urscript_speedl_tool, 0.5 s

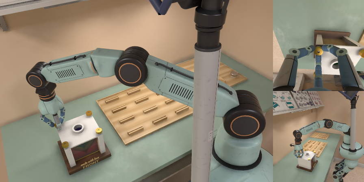R -361 718 690, -1 100 0, 100 1 4, 23, tips 0 -20 147, 18 9 147, -17 9 147. Base. Camera 876, -2 62 78, 100 4 0

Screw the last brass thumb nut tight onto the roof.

speedl(in_tool([0.001, 0.001, 0.000, 0.00, 0.00, -1.87]), a=5)
rq_move(196)
set_thumb([0.000, -0.007, 0.001])
set_index([0.005, 0.006, 0.000])
set_middle([-0.010, 0.007, 0.001])
set_base([0.000, 0.000, 0.000])
